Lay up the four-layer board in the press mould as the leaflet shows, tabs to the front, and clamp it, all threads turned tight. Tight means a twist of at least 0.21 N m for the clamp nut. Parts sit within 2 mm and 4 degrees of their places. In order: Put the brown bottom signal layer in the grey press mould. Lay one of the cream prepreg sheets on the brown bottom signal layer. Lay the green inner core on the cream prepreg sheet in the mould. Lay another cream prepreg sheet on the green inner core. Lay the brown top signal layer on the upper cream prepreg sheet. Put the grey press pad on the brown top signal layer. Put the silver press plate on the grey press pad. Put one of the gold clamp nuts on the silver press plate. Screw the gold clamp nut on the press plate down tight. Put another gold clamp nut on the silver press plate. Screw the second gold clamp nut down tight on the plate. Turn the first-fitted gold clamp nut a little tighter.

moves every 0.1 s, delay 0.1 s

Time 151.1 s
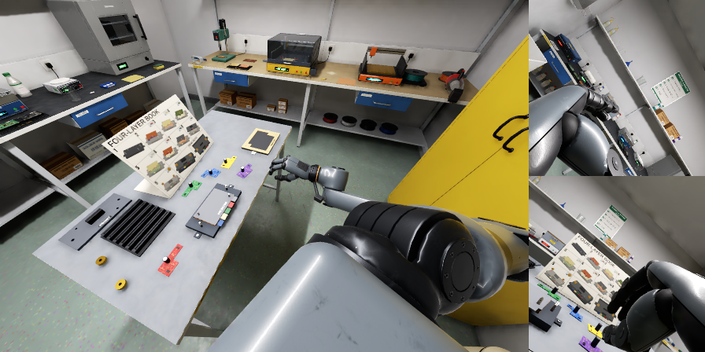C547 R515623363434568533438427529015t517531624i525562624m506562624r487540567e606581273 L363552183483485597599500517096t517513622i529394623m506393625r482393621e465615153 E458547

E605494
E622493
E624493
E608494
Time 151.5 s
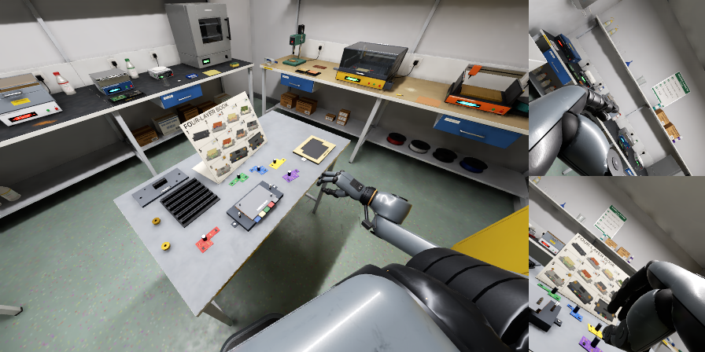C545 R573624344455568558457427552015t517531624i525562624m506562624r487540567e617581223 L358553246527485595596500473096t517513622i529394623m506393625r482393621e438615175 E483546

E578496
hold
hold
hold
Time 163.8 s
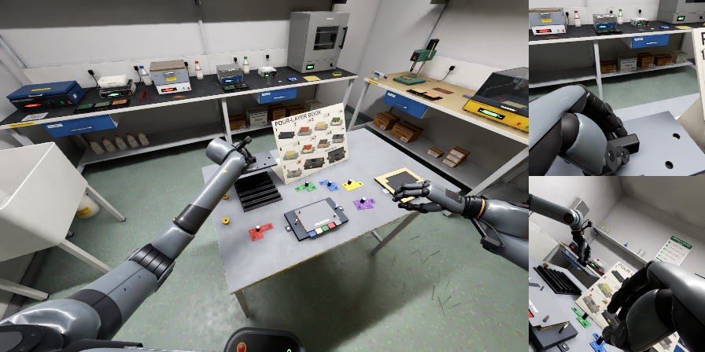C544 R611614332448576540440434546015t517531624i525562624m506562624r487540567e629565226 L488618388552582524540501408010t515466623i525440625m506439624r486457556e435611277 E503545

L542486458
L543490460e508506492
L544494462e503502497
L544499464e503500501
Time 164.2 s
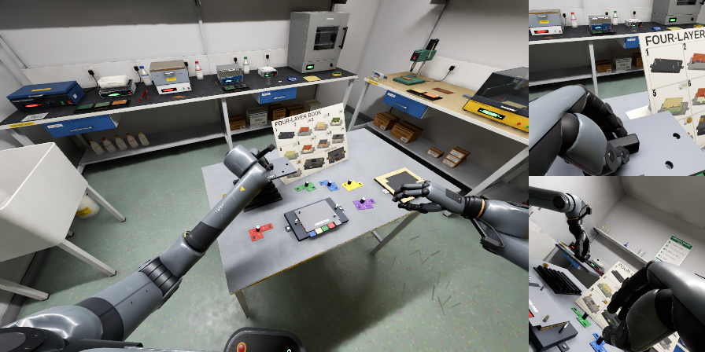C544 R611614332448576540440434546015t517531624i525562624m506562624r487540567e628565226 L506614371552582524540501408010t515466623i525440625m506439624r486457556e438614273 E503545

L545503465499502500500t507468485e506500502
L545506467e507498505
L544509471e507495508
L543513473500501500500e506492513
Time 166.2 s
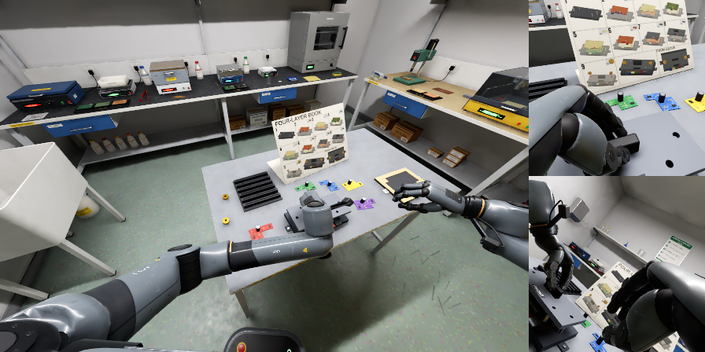C544 R611614332448576540440434546015t517531624i525562624m506562624r487540567e628565226 L552637343551583522539500408010t516466623i525440625m506439624r486457556e453610280 E503545

L500503499
L499504500500499500500
L499503500
L499500499
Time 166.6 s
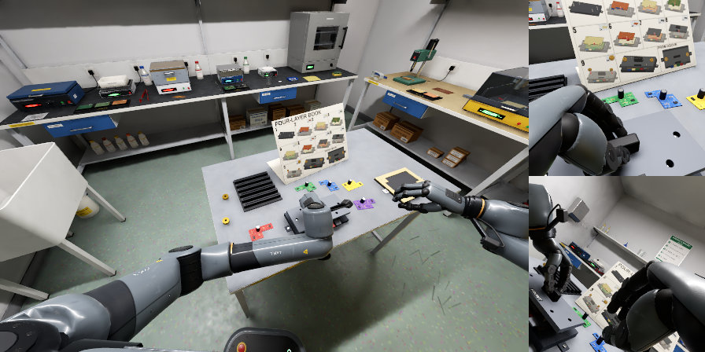C544 R611614332448576540440434546015t517531624i525562624m506562624r487540567e628565226 L552640343551583522540500408010t516466623i525440625m506439624r486457556e454610279 E503545

hold
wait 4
L499497499
hold
L499497499
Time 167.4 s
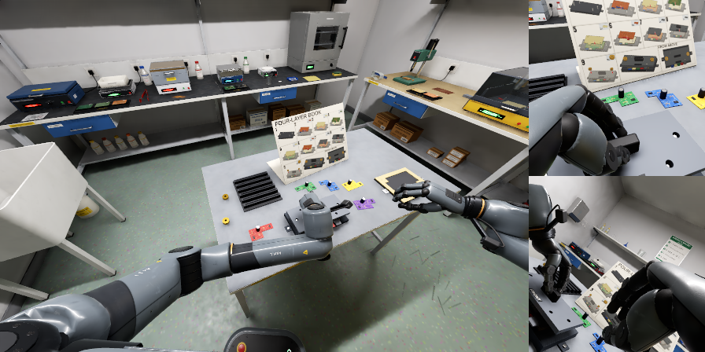C544 R611614332448576540440434546015t517531624i525562624m506562624r487540567e628565226 L552640343551583522540500408010t516466623i525440625m506439624r486457556e453610279 E503545

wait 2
L499501499
L499505499
L500507499
L500507499
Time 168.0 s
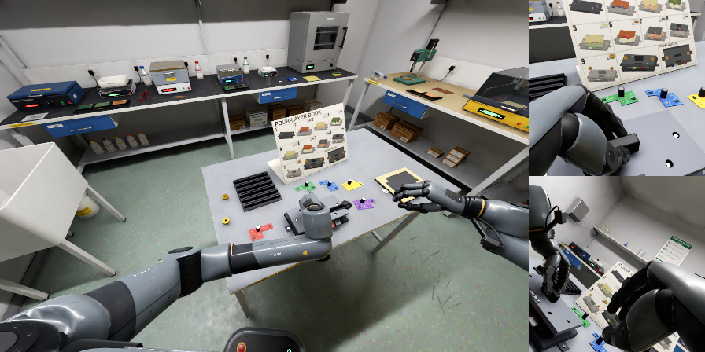C544 R611614332448576540440434546015t517531624i525562624m506562624r487540567e628565226 L552642343551583522540500408010t516466623i525440625m506439624r486457556e453611278 E503545

L500503499
hold
Lt508468485
hold
L499499499t506475490i499514495m500512494
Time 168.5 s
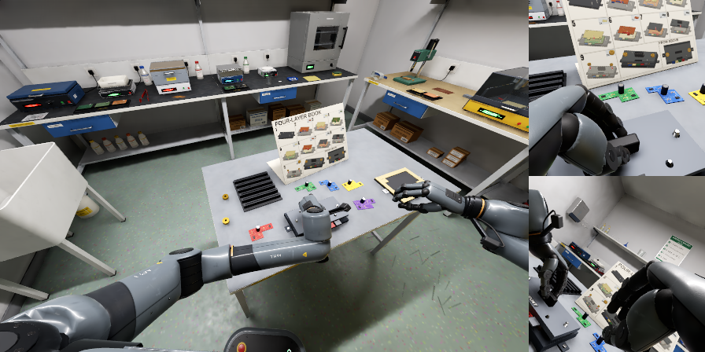C544 R611614332448576540440434546015t517531624i525562624m506562624r487540567e628565226 L552644343551583522540500408010t517466623i525440625m506439624r486457556e454611278 E503545

Lt501491497i500505498m500504498
Lt499500500i500499500m500499500
Lt500501500i500499500m500499500
Lt500502500i500499500m500499500
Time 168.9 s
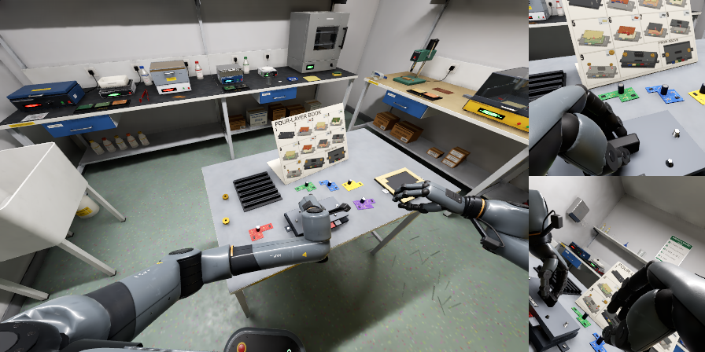C544 R611614332448576540440434546015t517531624i525562624m506562624r487540567e628565226 L552643343551583522540500408014t516468624i525438625m506437625r486457556e453611278 E503545

Lt500502500i500498500m500498500
Lt500506500i500495500m500495500r500501502
Lt500511500i501489499m500489499r500501505
Lt501515500i501486500m500485500r500501505
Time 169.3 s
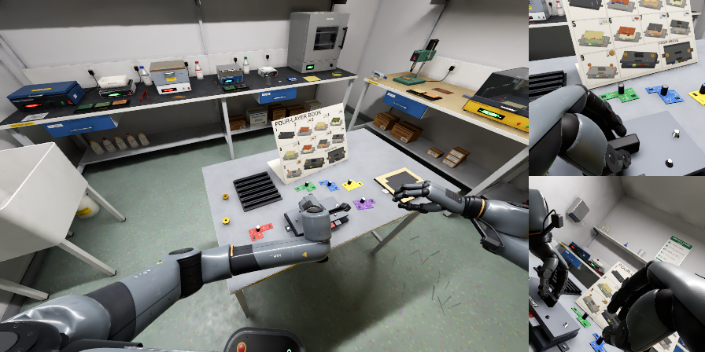C544 R611614333448576540440434546015t517531624i525562624m506562624r487540567e628565226 L552643343551583522540500408024t516473624i525433625m506432625r487458558e454611278 E503545

Lm500490500r500501505
Lr500501505
Lr500501505
L500500500r500501504
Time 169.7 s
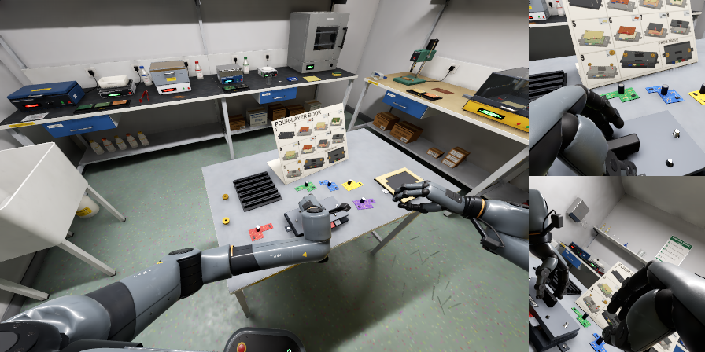C544 R611614333448576540440434546015t517531624i525562624m506562624r487540567e628565226 L552643343551583522540500408046t517484623i526422625m506422625r487459565e453611278 E503545

hold
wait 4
L500499500
L500493500
L500485500e499496505
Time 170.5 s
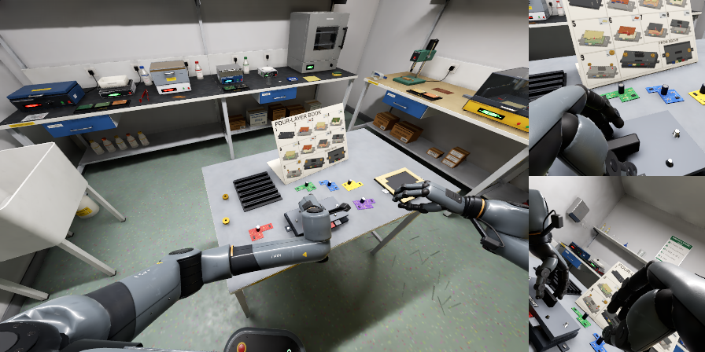C544 R611614333448576540440434546015t517531624i525562624m506562624r487540567e628565226 L552643343551583522540500408046t517485623i526422625m506422625r487460567e454611278 E503545

L500477500e499494507
L499471500
L499463500
L500458499
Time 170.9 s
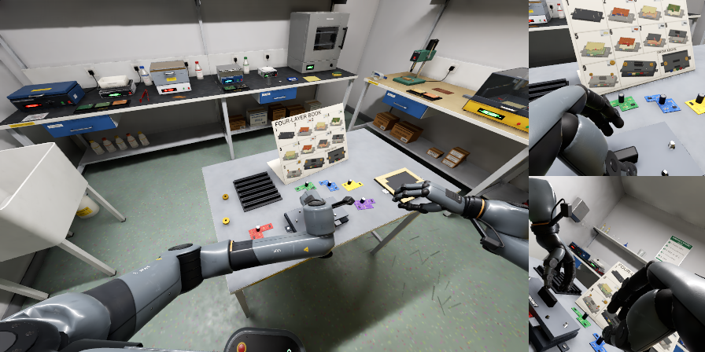C544 R611614332448576540440434546015t517531624i525562624m506562624r487540567e628565226 L552632343551583522540500408046t517485623i526422625m506422625r487460567e454609281 E503545

L501464499e505492509
L500474500
L500486501
L500496500
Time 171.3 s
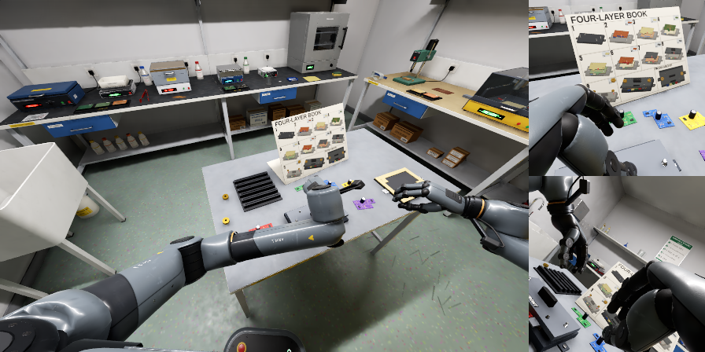C544 R611614333448575540440434546015t517531624i525562624m506562624r487540567e628565226 L552618343551583522540500408046t517485623i526422625m506422625r487460567e456606284 E503545

hold
hold
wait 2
L500501501
hold
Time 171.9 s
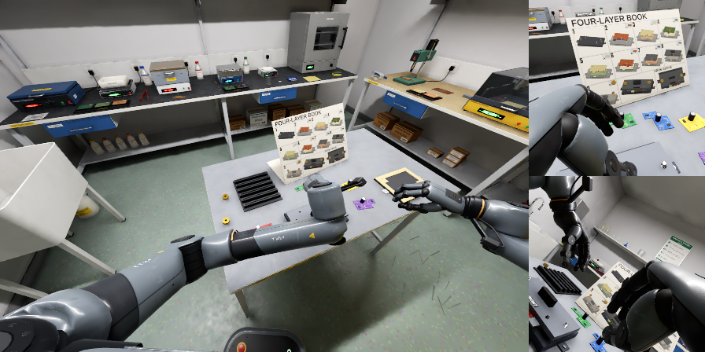C544 R611614333448576540440434546015t517531624i525562624m506562624r487540567e628565226 L552618343551583522540500408046t517485623i526422625m506422625r487460567e456606284 E503545

hold
hold
R500498500 L500498499
R500493500e500492501 L500493499e500492501
R500486500e500485501 L500485500e500484501
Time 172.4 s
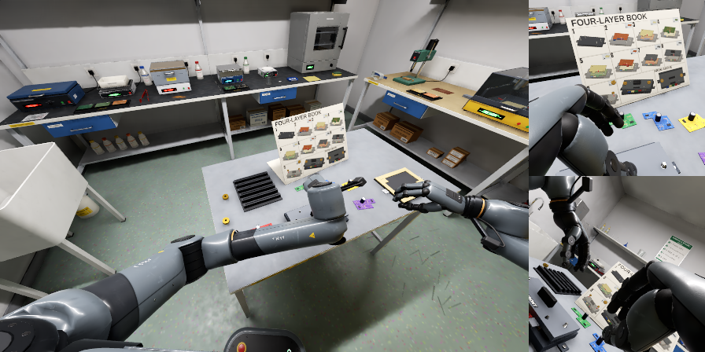C544 R611613332448576540440434546015t517531624i525562624m506562624r487540567e628565226 L552618343551583522540500408046t517485623i526422625m506422625r487460567e456606284 E503545

R500479500e500480500 L500479500e500480500
R499474499e500477499 L499475500e501479501
R499474499e501476499 L499475500e501479501
R500478500e500479500 L500478500e501480500
